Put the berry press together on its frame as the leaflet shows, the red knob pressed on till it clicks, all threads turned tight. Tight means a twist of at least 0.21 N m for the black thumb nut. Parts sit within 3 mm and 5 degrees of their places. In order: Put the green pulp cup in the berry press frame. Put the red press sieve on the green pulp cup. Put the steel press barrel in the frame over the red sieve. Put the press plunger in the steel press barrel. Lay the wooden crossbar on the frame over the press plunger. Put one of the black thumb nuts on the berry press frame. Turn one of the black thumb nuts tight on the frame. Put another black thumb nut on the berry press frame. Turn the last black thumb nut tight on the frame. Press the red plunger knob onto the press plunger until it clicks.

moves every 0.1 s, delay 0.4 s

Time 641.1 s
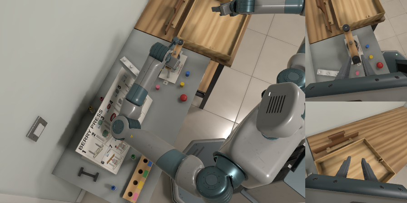C569 R584817505471577557590500544041e686752450 L520820422519594528583500444039e472787332

L499498498493462504500
L499499498498446501500
L500499498500437500500
L500499498501433500500
L501499498501432500500
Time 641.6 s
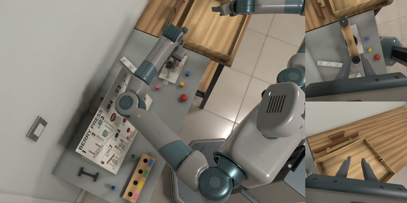C569 R584817505471577557590500544041e686752450 L520819422501600502586500449039e478765347

L501499499501431500500
L500499499500431500500
L500499498500431500500
L500499498500432500500e508515503
L501499498500432500500
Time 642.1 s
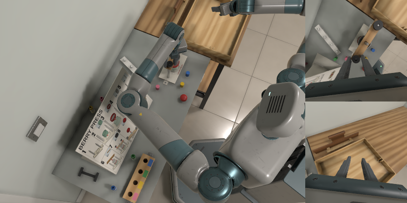C569 R584816505471577557590500544041e686752450 L520819422500600500593500537039e480767348

L500499499500433501500
L500499499500438501500e501496502
L500499499500446501500e493480499
L499499498500465500500e492477500
L500499498500483500500
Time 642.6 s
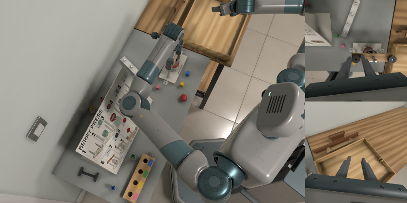C569 R584817505471577557590500544041e686752450 L520819422500600500515500599039e482773348

hold
hold
hold
L500499498500500500461
hold
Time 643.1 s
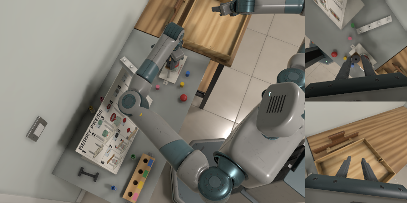C569 R584816505471577557590500544041e686752450 L520820422499600499448500585039e480768348

hold
hold
L500499498501504500500
L500499499500523500500e496484500
L500499499500545500500
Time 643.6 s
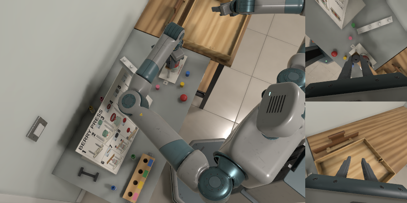C569 R584817505471577557590500544041e686752450 L520820422499600499447500585029e480768348

L500500499500561500500
L500500499500567500500
L499500499500568500500
L499500499500569500500
L499500499500569500500
L500500500500569500500
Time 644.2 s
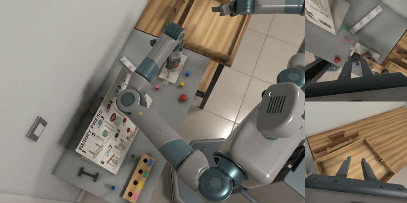C569 R584816505471577557590500544041e686752450 L520820422499600500487500599029e479763348

L500500500500569500500
L500500500500569500500
L500500500500569500500
L501500500500569500500
L501500500500569500500
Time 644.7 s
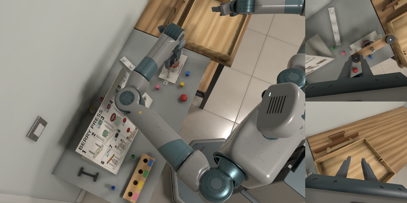C569 R584816505471577557590500544041e686752450 L520820421500600500579500561029e477759348

L501500500500569500500
L501500500500569500500
L502500500500569500500
L502500500500569500500
L502500500500569500500
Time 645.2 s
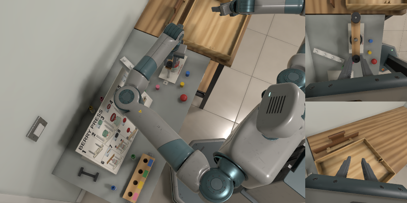C569 R584816505471577557590500544041e686752450 L520820421500600500593500463029e477756348

L502500500500569500500
L502500499500569500500
L502500499500569500500
L502500499500569500500
L502500499499569500500
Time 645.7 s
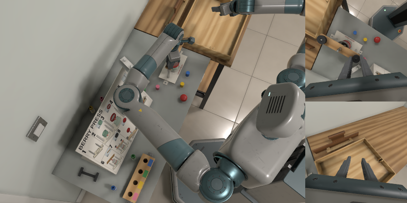C569 R584817505471577557590500544041e686752450 L519820421500600500514500401029e477754348

L502500498499569500500
L502500498500569500500
L502500498500565500500
L501500498500546500500
hold
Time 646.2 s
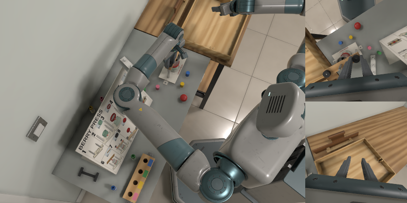C569 R584817505471577557590500544041e686752450 L519820422500600500422500438029e476752348

hold
hold
hold
L501500498500500500510
hold
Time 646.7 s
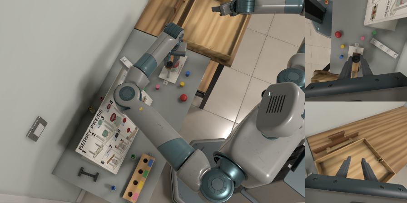C569 R584817505471577557590500544041e686752450 L520820422500600500401500514029e477751348

hold
hold
L500499498500496500500
L500498498500477500500
L500498498500455500500
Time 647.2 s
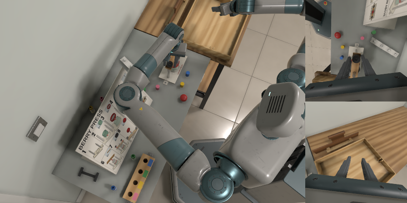C569 R584817505471577557590500544041e686752450 L520820422500600500401500515039e477751348

L500498499500439500500
L500499499500433500500e503505503
L500499499500431500500
L500498498500431500500
L500498498500431500500
L500498498500432500500
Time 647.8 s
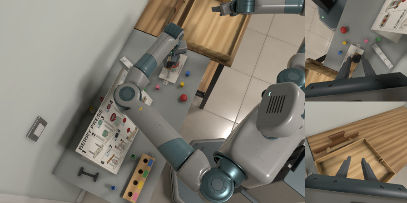C569 R584817505471577557590500544041e686752450 L520820422500600500404500472039e477751348

L501499499500432500500e503507502
L501499499500432500500
L501499498500431500500
L500499498501431501500
L500499499501431501500
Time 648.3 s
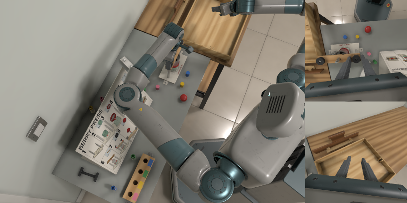C569 R584817505471577557590500544041e686752450 L520820422500600500476500403039e477753348

L500499499501432500500
L500499499500431500500
L500499498500431500500
L500499498500431500500
L500499498501432500500e502509501
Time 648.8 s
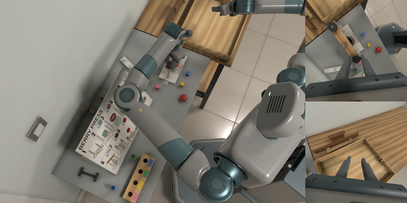C569 R584817505471577557590500544041e686752450 L520820422499600500571500430039e477755348

L500499498501432500500
L500499499500432500500
L500499499500431500500
L500499499500431500500
L500499498500431501500
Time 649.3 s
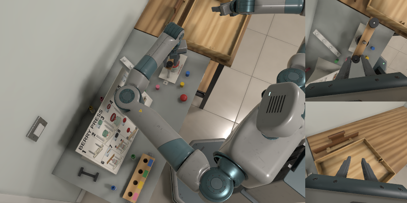C569 R584817505471577557590500544041e686752450 L520820422500600500596500526039e477757348

L500499498500432500500
L500499498500432500500
L500499498500435500500
L500499499500454500500
L501499499
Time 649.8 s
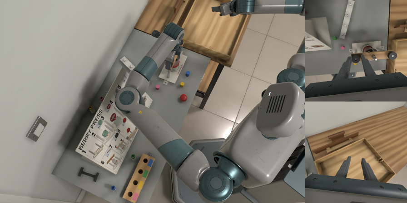C569 R584817505471577557590500544041e686752450 L520820422500600500526500597039e478760348

L501499499500493500500
L500499498
L500499498
L500499498500500500461
hold
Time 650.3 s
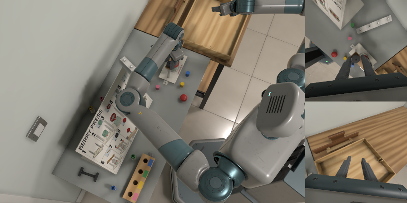C569 R584817505471577557590500544041e686752450 L520820422500600500448500585039e478763348

hold
hold
L500499499500504500500
L500499499500523500500
L500499499500545500500
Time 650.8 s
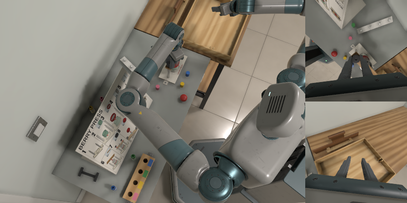C569 R584816505471577557590500544041e686752450 L520820422500600500447500585028e478763348

L500499499500561500500
L500499499501567500500
L500499499500569500500
L500499499500569500500
L500499499500569500500
L500499500500569500500
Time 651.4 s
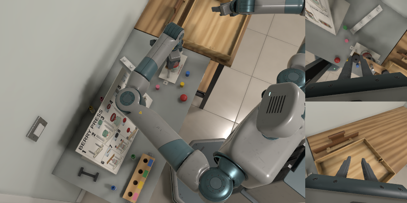C569 R584816505471577557590500544041e686752450 L520820422500600500487500599028e478761348

L500499500500569500500
L500499500500568500500e501497501
L500499500500568500500
L500499500500569500500
L501499500500569500500
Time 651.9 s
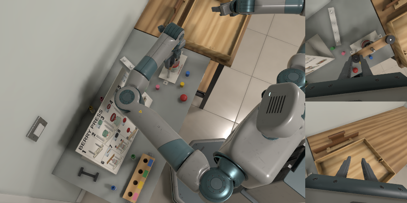C569 R584816505471577557590500544041e686752450 L520820421500600500579500561028e477758348

L501499500500569500500
L501499500500569500500
L501499500500569500500
L501499500500569500500
L501499500500568500500
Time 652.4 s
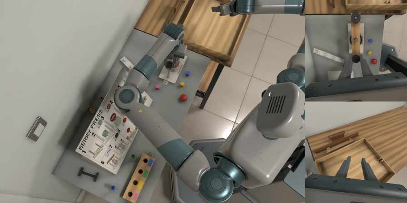C569 R584816505471577557590500544041e686752450 L520820421500600500593500462028e477756348

L501499499500568500500
L501499499500569500500
L501499499500569500500
L501499499499569500500
L501499499499569500500
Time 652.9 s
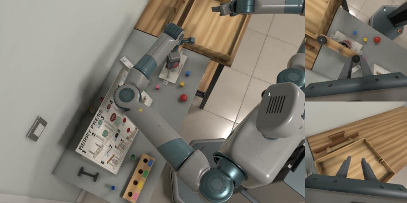C569 R584817505471577557590500544041e686752450 L519820421500600500514500401028e477753348

L501499499500569500500
L501499499500569500500
L501499499500565500500
L501499498500545500500
L501499498500523501500
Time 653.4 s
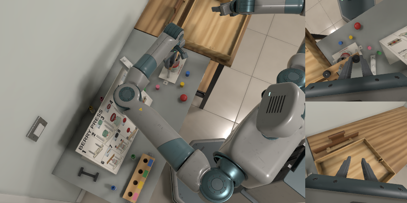C569 R584817505471577557590500544041e686752450 L520820422500600500422500438028e476752348

hold
hold
hold
L500499498500500500510
hold
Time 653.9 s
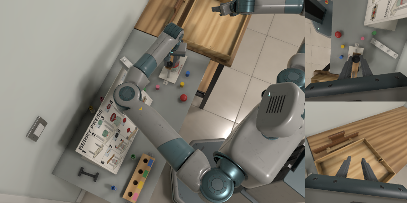C569 R584817505471577557590500544041e686752450 L520820422500600500401500514028e476751348

L500499499
L500499499
L500499499500496501500
L500499498500477501500
L500499498500455500500
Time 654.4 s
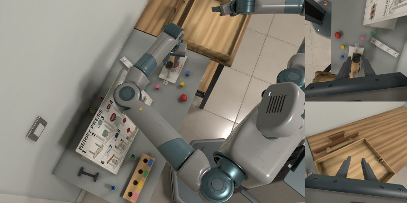C569 R584817505471577557590500544041e686752450 L520820422500600500401500515038e476751348

L500499498500439500500
L500499498500433500500e501507500
L500499498500431500500
L500499498500431500500
L500499499501431500500
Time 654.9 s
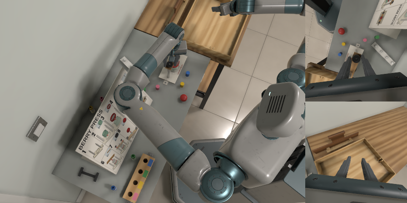C569 R584817505471577557590500544041e686752450 L520820422500600500402500482038e477751348

L500499499501432500500
L500499498501432500500
L500499498500431500500
L500499498500431500500
L500499499500431500500
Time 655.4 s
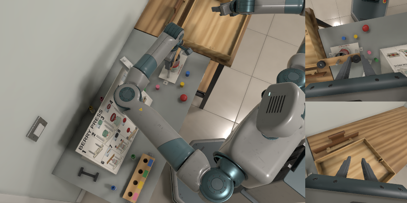C569 R584817505471577557590500544041e686752450 L520820422500600500466500406038e477753348

L500499499500432500500
L500499499501432500500e502508501
L501499499501431500500
L501499498501431500500
L500499498500431500500
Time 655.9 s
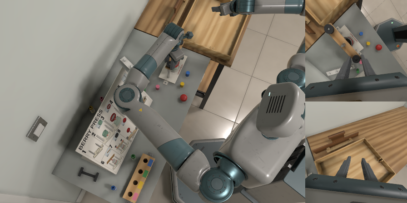C569 R584817505471577557590500544041e686752450 L520820422500600500564500423038e477754348

L500499498500432500500
L500499499500432500500
L500499499500432500500
L500499498500431500500
L500499498500431500500
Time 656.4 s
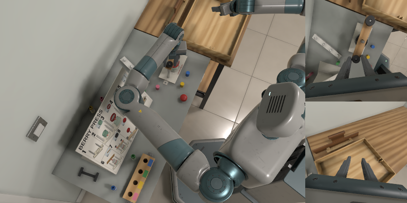C569 R584817505471577557590500544041e686752450 L520820422500600500599500516038e477757348

L500499498500431500500
L500499499500431501500e504511501
L501499499500431501500
L501499499500435500500
L500499498500455500500
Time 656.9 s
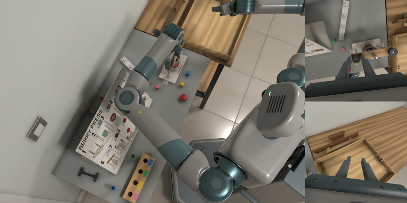C569 R584817505471577557590500544041e686752450 L520820422500600500536500593038e477759348

L500499498500477500500
hold
hold
hold
L500499498500500500462
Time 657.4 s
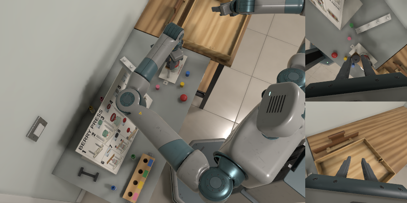C569 R584817505471577557590500544041e686752450 L520820422500600500449500586038e478763348

hold
hold
hold
L500499499500504500500
L500499499500523500500
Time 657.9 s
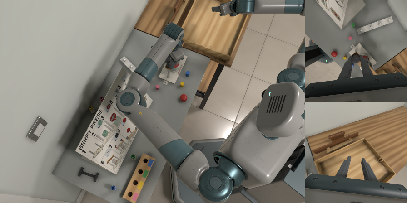C569 R584817505471577557590500544041e686752450 L520820422500600500447500585029e478763348

L500499499500545500500
L500499499500561500500
L500499499500567500500
L499499499500569500500
L499499499500569500500
L499499499500569500500
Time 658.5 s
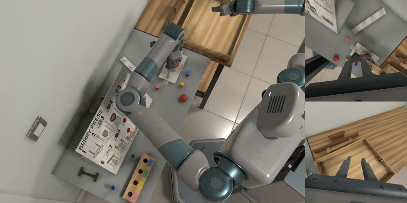C569 R584816505471577557590500544041e686752450 L520820422500600500477500597029e478762348

L500499499500569500500
L500499499500569500500
L500499499500569500500
L500499499500568500500
L500499500500568500500
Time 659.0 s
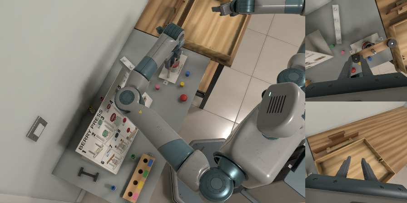C569 R584816505471577557590500544041e686752450 L520820421500600500572500569029e477759348

L500499500500568500500
L500499500500569500500
L500499499500569500500
L500499499500569500500
L501499499500569500500
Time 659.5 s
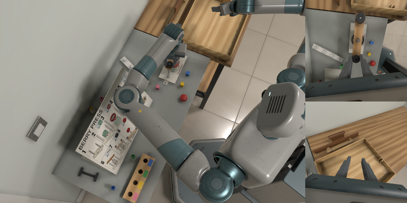C569 R584817505471577557590500544041e686752450 L520820421500600500596500473029e477756348

L501499499500569500500
L501499499500569500500
L501499499500569500500
L501499499500569500500
L501499499500568500500
